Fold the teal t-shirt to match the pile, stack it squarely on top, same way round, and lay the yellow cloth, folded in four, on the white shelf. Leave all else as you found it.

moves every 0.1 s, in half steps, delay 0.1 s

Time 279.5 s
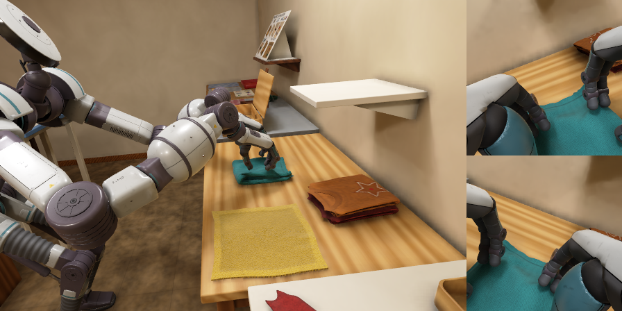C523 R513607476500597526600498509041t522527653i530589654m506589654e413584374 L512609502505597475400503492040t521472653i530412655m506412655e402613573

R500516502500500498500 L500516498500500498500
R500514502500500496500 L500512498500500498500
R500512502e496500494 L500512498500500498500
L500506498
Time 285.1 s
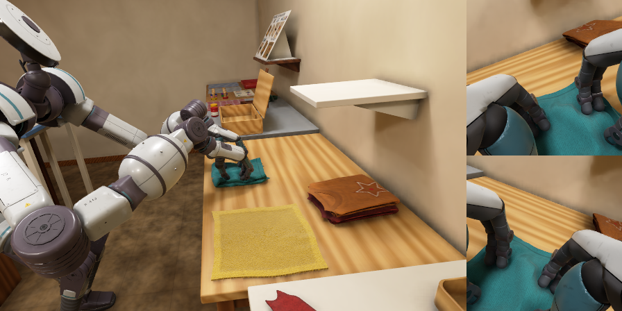C523 R490616475503597526599495509034t522532653i530586654m506587654e401591363 L488618498508596475401506492040t521472654i530412655m506411655e387628578

R472508498 L472508498t500502500
R474506498 L472508496m499501500
R474506498 L474508496
R474506498 L474508496t499502499
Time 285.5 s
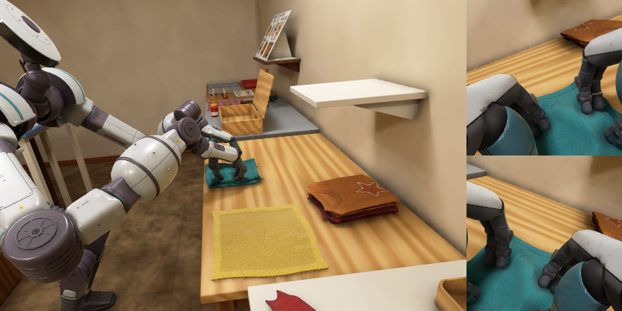C523 R484617474503597526599495509034t522532653i530586654m506587654e398592360 L482618498508596475401506492041t521473653i530412655m506411655e385630579

R476506498 L476508498
R476508498 L476506498
R478506498 L478508498
R480506498 L480508496t500502501
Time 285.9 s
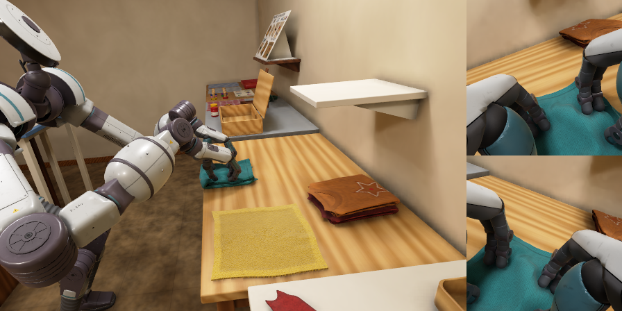C523 R479617474503597526599495509034t522533653i530586654m506587654e396592358 L477618498508596475401506492041t521473652i530412655m505411654e383631580

R480506500 L480506496
R482506500 L482506498
R484506500 L484508498t500501501
R490506500 L488508498
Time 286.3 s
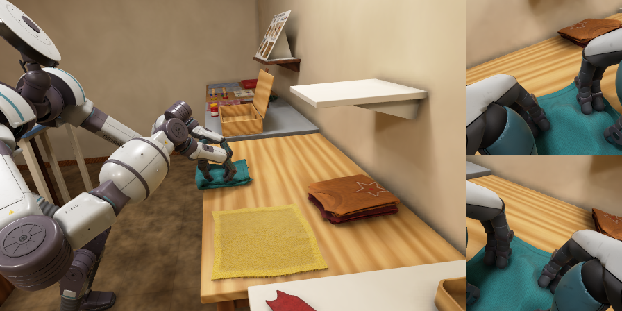C523 R475617474503597526599495509034t522532653i530586654m506587654e394592356 L473618497508597475401506492042t521474653i530412655m505411654e381632580

hold
Lt500501500m500501501
Lm501501501
R498506500
R498502500500500500500 L500502498
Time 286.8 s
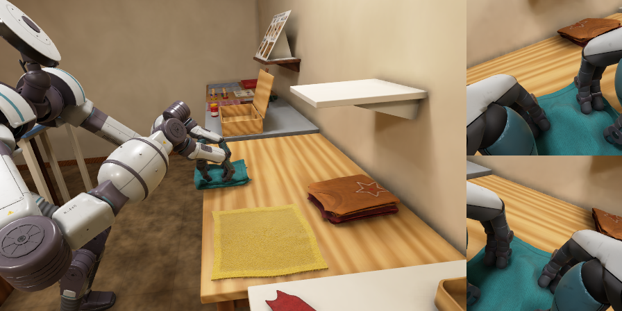C523 R474617474503597526599495509034t522532653i530586654m506587654e394592356 L472618497508597475401506492041t521473653i530412655m506412655e380633580

R500494498500500498500 L500494498500500500500
R500486498502500496500 L500486500500500498500
R500480498502500496500 L498480500
R498476498500500496500 L498476500500500496500m499499499
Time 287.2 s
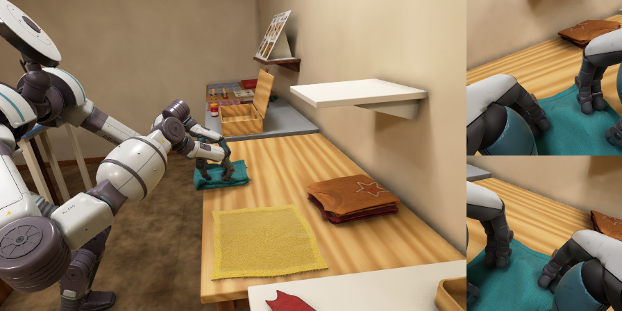C523 R474615473504596526599493509035t521531653i530586654m506587654e394592355 L472616497509597475401507492041t521473653i530412655m506412655e381632580

R498474498500500496500 L498474502t500499500
R498474500500500496500t500498500i500501500m500501500 L498474502500498496500t500502500i500497500m500496500
R498476498502498494500t500492501i500507501m500507501 L498476500500498496500t500505500i500494500m500493500
R498480498502498494500t500486500i500514500m500513500 L496482500500500494500t500509500i500491500m500491500
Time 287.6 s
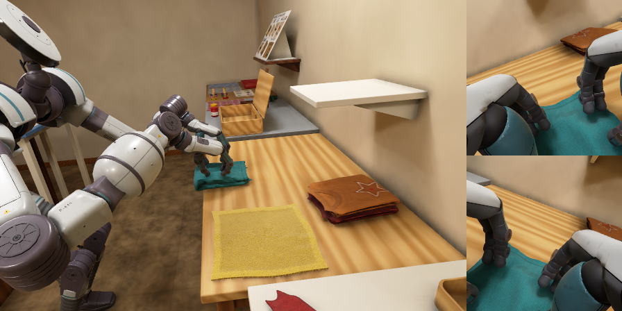C523 R474609473507596527599490509037t521529653i530587654m506587654e394591355 L472610497512596475401510491044t521474653i530410655m506410655e383631580

R496484498500500494500t500486500i500514500m500514500 L496486502500500494500t500511500i500489500m500490500
R494488500500500490500 L494490502500500490500m500492500
R490494498502500484500 L490496502502500484500
R484496498502500480500e476502478 L482500502502500480500
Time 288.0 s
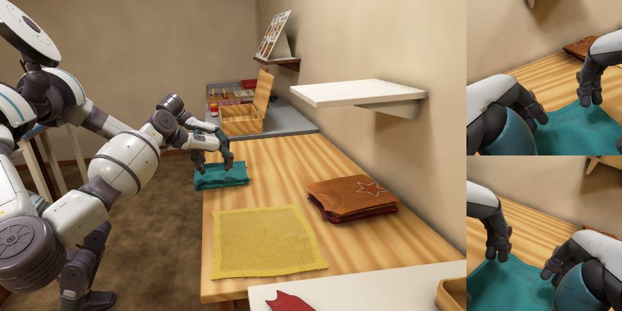C523 R473606473514595527598483509066t521515653i530601654m506602654e392590353 L471607498518595475402516491066t521485653i530399655m506399655e382631581

R478498496502500478500 L476500502502500478500
R472496496502500476500 L472498502502500478500
R466500496502500476500 L468502502502500478500e458516528
R462500496502500476500 L464502500502500476500
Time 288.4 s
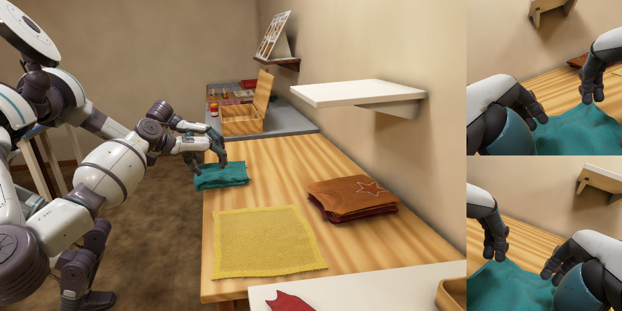C523 R468605472530591529594466509068t521514653i530602654m506602654e386592349 L466607498533591477406532491068t521486653i530398655m506397655e375635585

R460500496502500478500 L460502500502500476500
R458500496502500478500 L458502500502500476500
R458502496502500476500 L458502502502500476500
R458504496502500476500 L458504500502500476500e444518522
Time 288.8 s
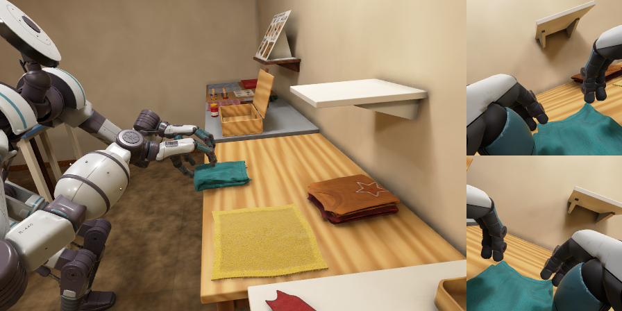C523 R460604471545584530587450508068t521514653i530602654m506602654e377595344 L458607498550584478413549492068t521486653i530398655m506397655e364639591

R460504496502500476500 L460504498502500476500
R462504496502500474500e458516484 L464504498502500476500
R466506498502500474500 L466506498502500476500
R468510498502500474500 L468510498504500474500
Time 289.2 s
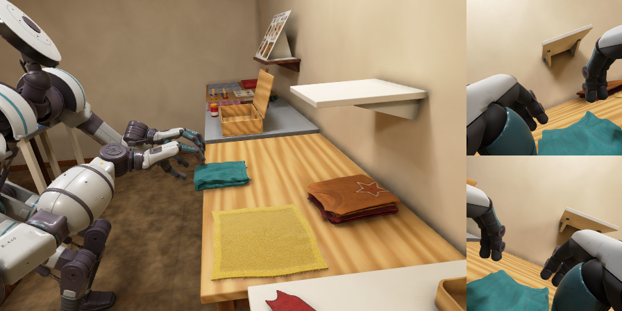C523 R453604470559575532577437507068t521514653i530602654m506602654e368599341 L451606498563575479422563493068t521486653i530398655m506397655e352644595

R468516498502500474500 L470516498504500472500e430516514
R470524496502500474500 L470522498502498472500e424516512
R472530498502500474500 L472530498502500474500e420518506
R474534498502500474500 L476532498502500474500e422516502
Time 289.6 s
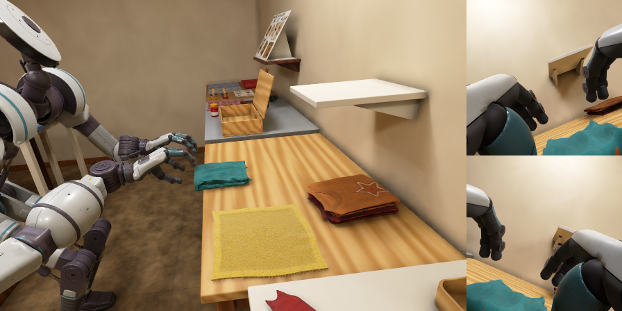C523 R446607470574559533561421505068t521514653i530602654m506602654e358604339 L444609498578560481438579494068t521486653i530398655m506397655e337647598

R480536500502500474500 L482534498502500474500e428514498
R486532500502500476500 L488532498502500476500e438512496
R492530500502498478500 L494530498502500478500e452510494
R498526500502500482500 L498526500502500482500
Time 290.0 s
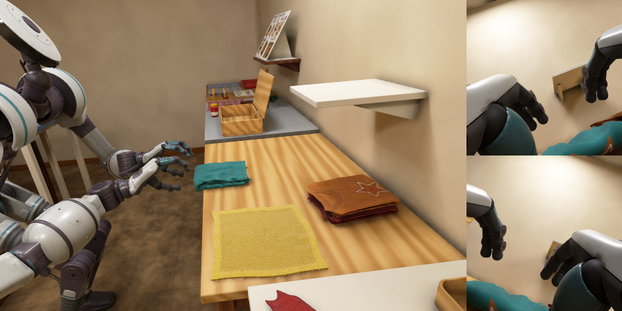C523 R443613470583544534545411504068t521514653i530602654m506602654e349611340 L441615497588545482454589496068t521486653i530398655m506397655e321650598

R500524500502500486500 L500524500502500486500
R500520500500500488500 L500522500500500488500
R502522500500500488500 L502520500500500488500
R502520500502500488500 L502518500502500488500
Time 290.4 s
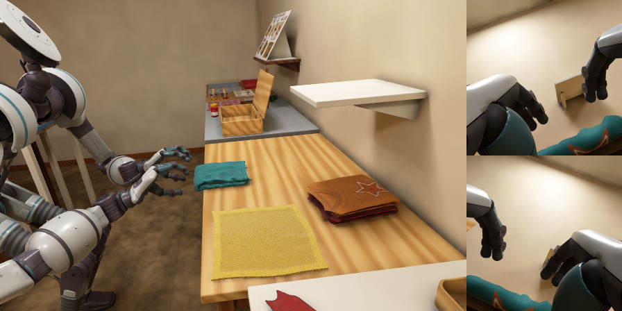C523 R443617469588534534535407503068t521514653i530602654m506602654e345615341 L440619497592535482464593497068t521486653i530398655m506397655e315652597

R502518500500500490500 L504518500502498490500
R504516500500500492500 L504518500500500490500
R504514502502500492500 L504514500500500492500
R504512502500500494500 L504512502502500494500
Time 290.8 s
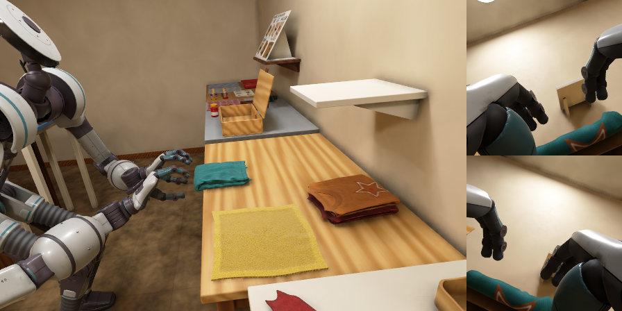C523 R443620469590528534529404502068t521514653i530602654m506602654e344618343 L441622497594528482471596497068t521486653i530398655m506397655e313652596

hold
hold
hold
R506500500 L506498500
R512498500 L512498500
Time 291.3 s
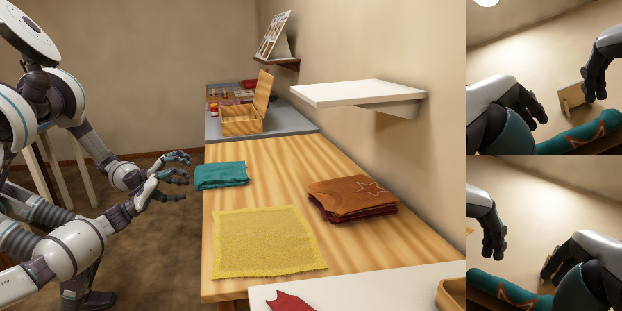C523 R444621470590525534526404502068t521514653i530602654m506602654e344619344 L442624497595526483473596498068t521486653i530398655m506397655e313652596

R518498500 L518498502
R522498502 L520498502
R524496504 L522498502
R524496504 L524496504
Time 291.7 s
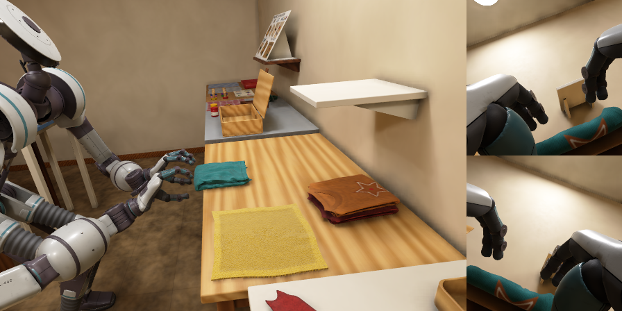C523 R448621470590526534526404502068t521514653i530602654m506602654e346619345 L445623498595526483473596498068t521486653i530398655m506397655e315652595

R526496502e518502508 L526496504
R528498502e518502508 L526498502498500500500
R526498502e516502508 L524498502
R524496502500500498500e514502510 L524496502
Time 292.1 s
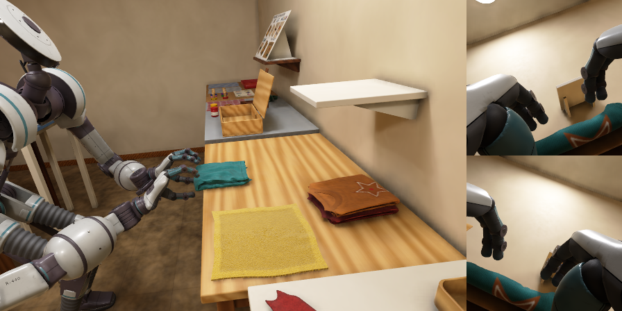C523 R453620471590525534526404502068t521514653i530602654m506602654e349620347 L451623498595526483473596497068t521486653i530398655m506397655e319653594

R524496502 L522496502
R522496504 L520498502
R518498504 L518498502
R514498502 L514498502500500498500
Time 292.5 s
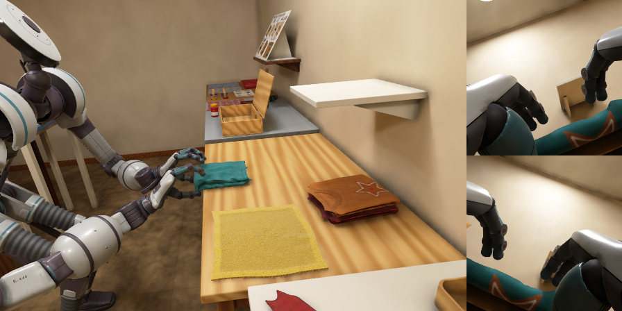C523 R458620471591525534525403502068t521514653i530602654m506602654e352621348 L456622499595526482473596497068t521486653i530398655m506397655e323653593

R508500500 L508498500
L502500500
R500500500
hold
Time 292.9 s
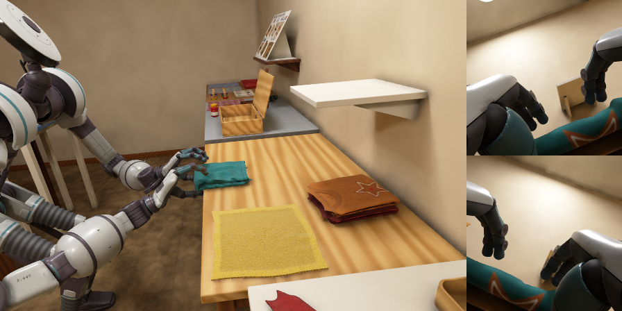C523 R460619472591525534525403502068t521514653i530602654m506602654e353621349 L458622499595525482474597497068t521486653i530398655m506397655e324653593

Rt500502500i500498500m500498500 Lt500498500i500501500m500502500
Rt500503500m500499500 Lt500496500m500501500
Rt501508500i500496500m500498500 Lt500491500i500504500m500502500
Rt500503500m500498500 Lt500496500i500503500m500503500
R498500500i500499500m500499500 L498500500t500499500i500501500m500501500
Rt500508499i500494500m500496500 Lt501492499i500506499m500504499
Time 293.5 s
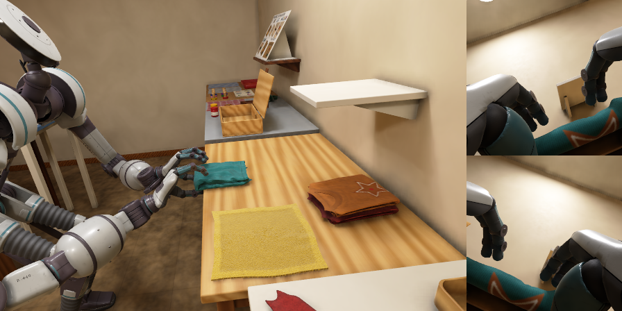C523 R460619472591525534525403502059t522520653i530598654m506600654e353621349 L458622499595525482474597497059t521480653i530401655m506400655e324653593

Rt499500500i500499500m500499500 Lt500501500i500502500m500502500
Rt500501500i500498500m500496500 Lt500499500i500502500
Rt500501500i500499500m500499500 Lt500494499i500505500m500504500
Rt501507500i500495500m500498500 Lt500499500i500503500m500503500
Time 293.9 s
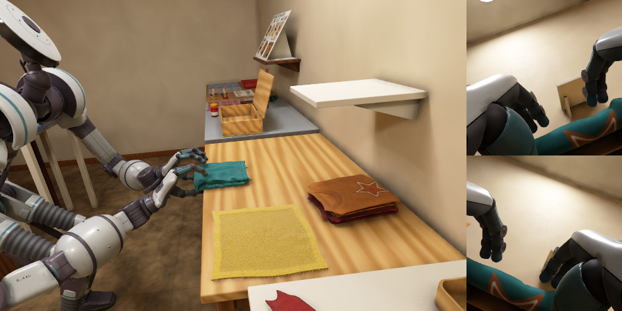C523 R460619472591525534525403502055t521521653i530596654m506598654e352621349 L457622499595525482474597497055t522478653i530404655m506402654e324653593

Rt500501500i500499500m500499500 Lt500498500i500502500m500501500
Rt500501500i500499500 Li500501500m500501500
R500498500t500506499i500497500m500497500 Li500502500m500504500
Rt500507499i500495500 L498500500t500497500i500503500m500502500
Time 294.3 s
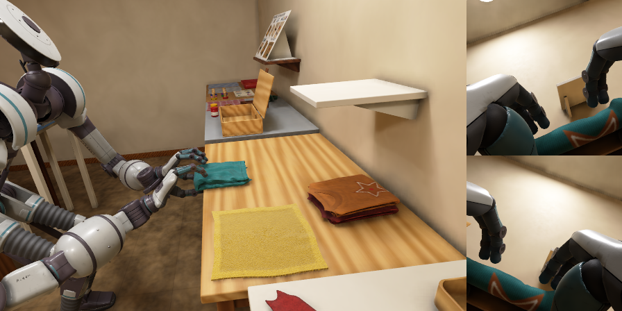C523 R460619472591525534525403502051t522523653i530593654m506596654e352621349 L457622499595525482474597497048t522475653i530408655m506405654e324653593

Rt500508499i500495499m500497499 Lt500492499i500506499m500503499
Rt500508499i500495499m500496499 L500500500t501488498i500508499m500503499
Rt499498500i500499500m500499500 Lt500501500i500501500m500501500
R500500500t499498501m500497501 Lt499504501m500499501
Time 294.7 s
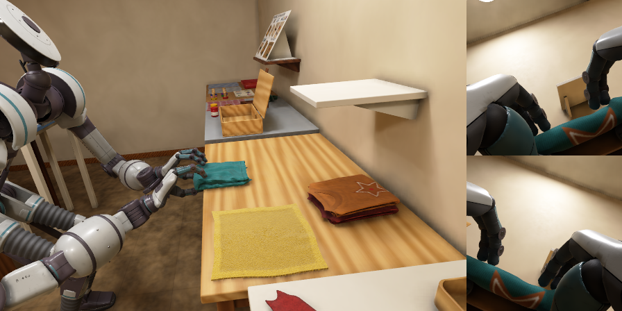C523 R460619472591525534526403502039t522530652i530587654m506591654e352621349 L457622499595525482474597497035t522468652i530415654m506409654e324653593

Rt500499501m500501501 Lt499501500i500499500m500500501
Rt500506500i500498500m500499500 L500500500t500494500i500504500m500502500
Rt501513498i500493499m500497499 Lt501490498i500506499m500503499
Rt501519495i500488497m500493498 Lt501484497i500510498m500505499
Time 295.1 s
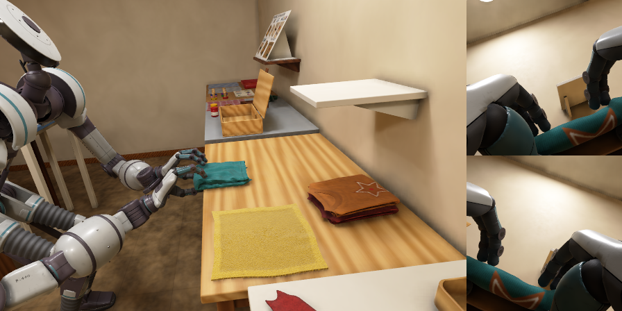C523 R460619471591525534526403502039t522530653i530586654m506591654e352621349 L457622499595525482474597497036t522468653i530415654m506410654e324653593

Rt501517496i500490498 Lt501483496i500511498m500506499
Rt500509498 L500500500t500489497i500507498
Rt500506499i500497500m500497500 Lt500491498i500505499m500505499
R502498500t500507499i500496500m500496500
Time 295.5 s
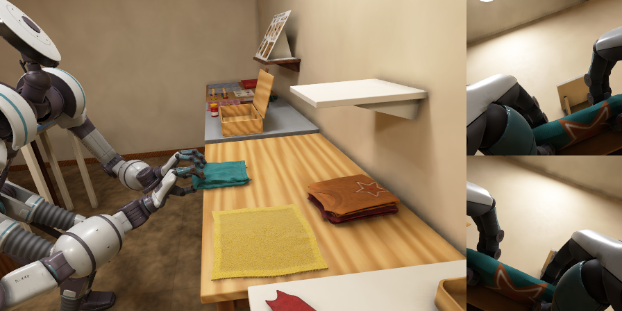C523 R459619471591525534526403502016t523544650i530576652m506584653e352621349 L457622499595525482474597497012t523454649i530425652m506416653e323653593

Rt500510497i500495499m500495500 Lt500495499i500503500m500503500
R502500500t500512496i500493498m500494499 Lt501491498i499506499m500504500
Rt500508498i500494499 Lt501489497i499508498m500505499
Rt500501500i500498500m500499500 L500498500t501487496i500509498m500505499
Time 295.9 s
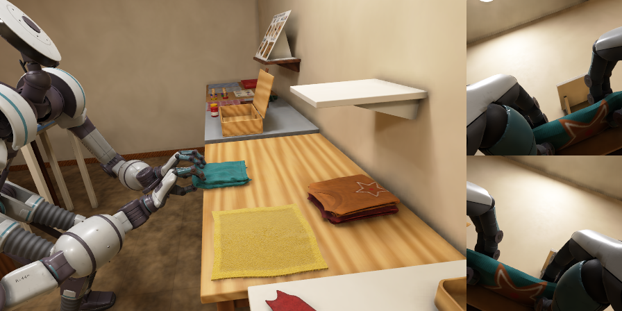C523 R460619471591525534525403502007t523549649i530573652m506580653e352621349 L456622499595525482474597497009t523452650i530427652m506420653e323653593

R498500498t500499501i499499500m500500501 Lt501487496i500510497m500505499
Rt500500501i499498500 Lt501490497i500509498m500503500
Lt500495499i500505499m500501500
Rt500503500m500498500 Lt499498500i500504500m500500501
R500500500i500496499 L498500500i500504499e504496508
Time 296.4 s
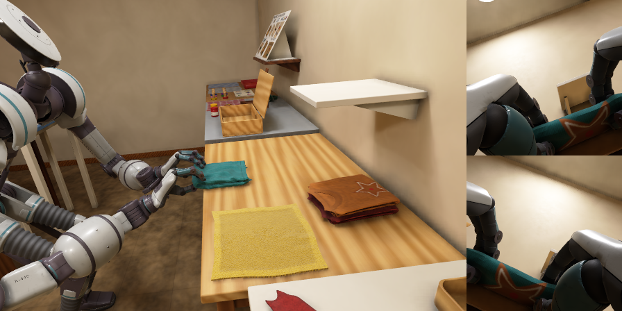C523 R459619471591525534525403502009t523547651i529573653m506579653e352621349 L457621499595525482474597497005t523451650i530427653m506424653e323653593

Rt500504499m500498500 Lt500497499i500505499m500501500e504496508
R498500500m500498500 Lt500495499m500502500
Ri500496499
Rt500504499
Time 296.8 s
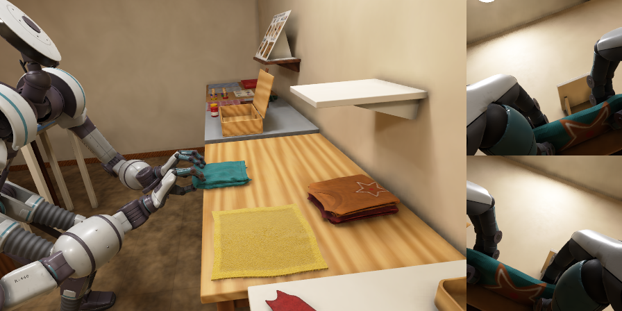C523 R459619471591525534525403502007t523547651i529573653m506577654e352621348 L456621499595525482474597497006t523452651i530427654m506423654e324652594

Rm500498500 L500500500i500506498m500502499
Rt500505499i500495499 Lt500494498
Rm500498499
Rm500498499 Lt500495498
Rt500506498i500495498
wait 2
R500492500500500502500 L500494500500500502500
R500486500 L500486500
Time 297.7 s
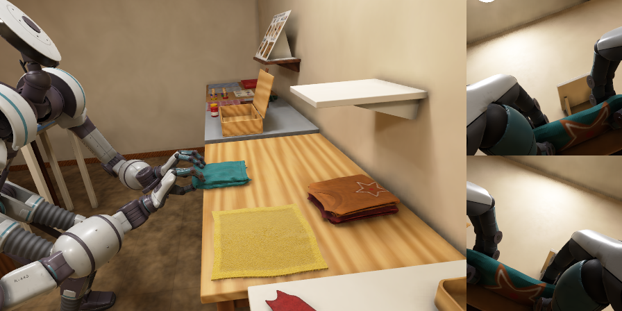C523 R459619471591525534526403502006t523548652i530573654m506576653e352621348 L456621499595525482474597497006t523452651i530427654m506424653e324652594

R500480500500500504500 L500480500500500504500
R500480500500500504500 L500480500
R502476500500500504500 L500478502500500504500
R502476500500500504500e510488494 L502476502500500504500
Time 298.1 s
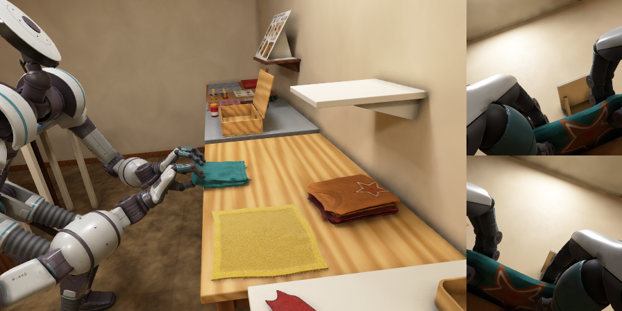C523 R459615471590527534528404502006t523548652i530573654m506576653e352620348 L456617499594528482471596497006t523452651i530428654m506424653e324652593

R502472500500502506500e512486492 L502474502500500506500
R502472500500502506500 L502472500500500506500
R500468500500500506500 L502468500500500504500
R502468498 L502468500500500504500
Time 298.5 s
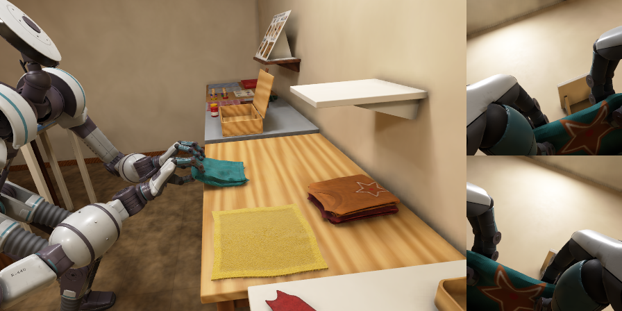C523 R459609471589531534532405502006t523548652i530573654m506575653e354617347 L457612499593531482468595497006t523452651i530428654m506425653e327652594

R502466500500500504500 L502466500500500506500
R502466500500500506500 L504466500500500506500e532488512
R504462500498500508500 L504464500500500506500
R506462500498500508500e524474492 L506464502500500508500
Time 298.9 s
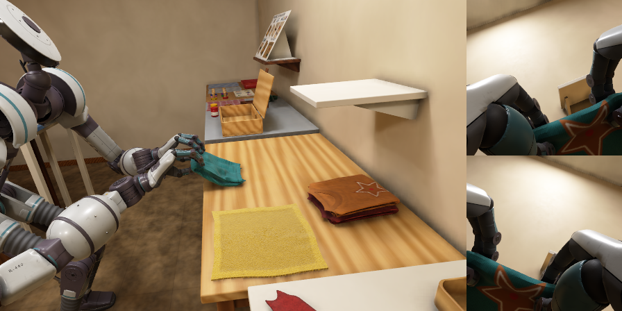C523 R460602471587535534536407503006t523548652i530573654m506575653e357615345 L457605499592535482464593497006t523452651i530428654m506425653e332650595

R506458502500500508500e526472492 L508458502498500508500
R508458502500500508500 L510456502498500508500
R512456502500498508500 L510456504500500510500
R516456504500498510500 L512456504500500510500
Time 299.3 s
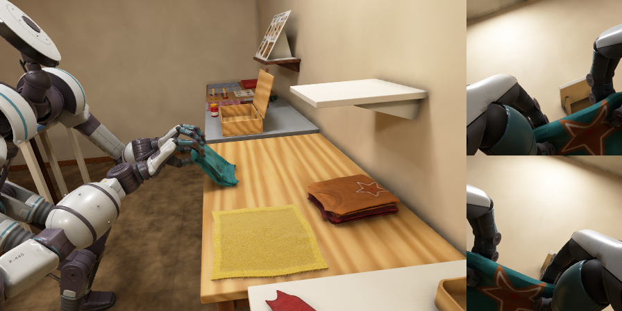C523 R461593472585541534542409503006t523548652i530572654m506575653e362610344 L459596499590541482458591496006t523452651i530428654m506425653e341647596

R518454504498500510500t500507498i500494498m500498499 L516456504500498508500t500493498i499507498m500502499e554478504
R518456506498500508500t500505499i500494499m500498500 L516456506498498508500t500494499i499506499m500502500
R518456506500498508500e536472504 L516456506498500510500
R520456506500498508500e538470504 L516458506500500510500
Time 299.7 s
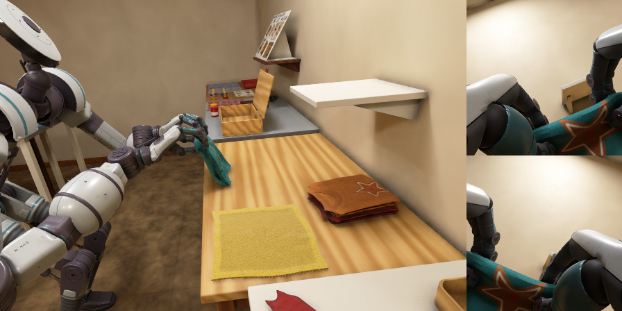C523 R465584473581547534548413505006t523547652i530572654m506575654e369605345 L462587500587547483452587495006t523453652i530428654m506425653e352642597

R520460506500500508500t500510497i500492498m500497499e536472504 L516460506500498508500t500491497i500507497m500503499
R520464506500498508500t500509497i500493498e530476506 L518464508500498508500t500492498i500507498
R518464506500498508500t500508498i500494498e528476506 L516464508498498506500
R518466508500498506500 L516466508498498506500
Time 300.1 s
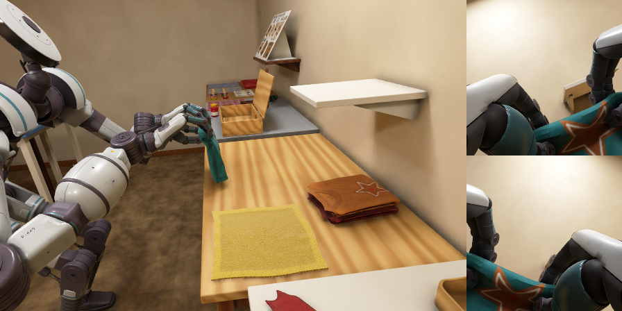C523 R469576474578552535554416505005t523547652i530571654m506574654e376599346 L466579502584552483446584494005t523453652i530428654m506426654e362637597

R518468508498498504500 L516468508500498506500t500491497
R520470508498498504500i499493498 L516472510500498506500i500508497
R520470510500498504500 L516472510500498504500
R518472510500496504500 L516474510500498504500
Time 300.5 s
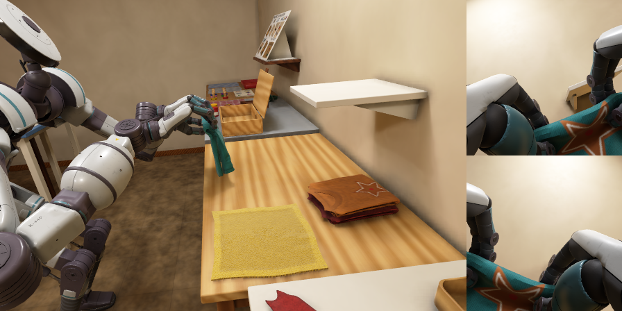C523 R473570476575555536557418507005t523547653i530571654m506574654e382595347 L469572504582556484443582493005t523453653i530429654m506426653e370633596

R518476510500496504500t500509497m500497499 L516474510500498504500e528478500
R518478510500498504500t500510496i500492497 L514478510500498504500e526480502
R516478510500498504500t500509497i500493497 L514478510498498504500e522482500
R516480508500498504500i500493498 L514482510498498504500e520484498
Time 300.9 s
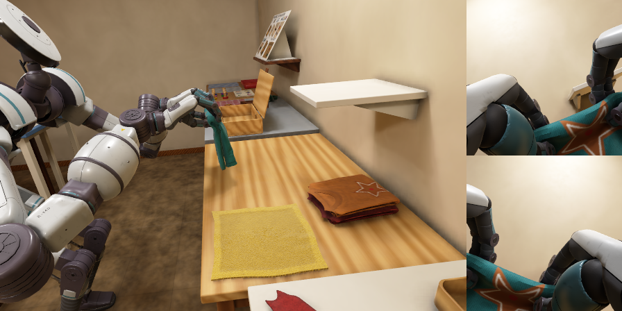C523 R477565479573558537559420509005t522547652i529571654m505573653e387592350 L473567506580558485441580492005t523453653i530429654m506426653e375629595

R514482506 L512482508500498502500
R510488508500500502500 L510488508500498502500
R506492504500500502500 L506492504
hold
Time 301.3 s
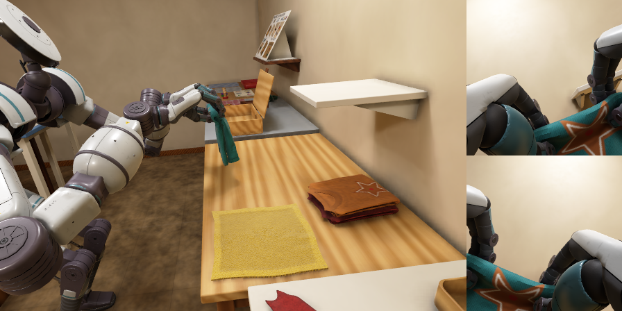C523 R479561480571559538561421509005t522547652i530571655m505573653e391590352 L475564508579560486439579491005t523453653i530429654m506426653e379626595

hold
R500500500
hold
L500500502
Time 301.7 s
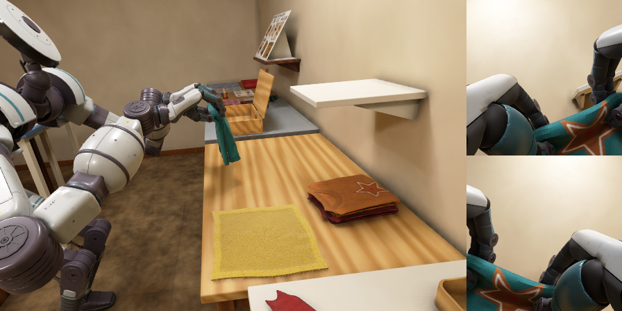C523 R479561480571559538561421509005t522547652i530571655m505573653e392589352 L475564508579559486439579491005t523453653i530429654m506426653e379626595

hold
hold
hold
hold
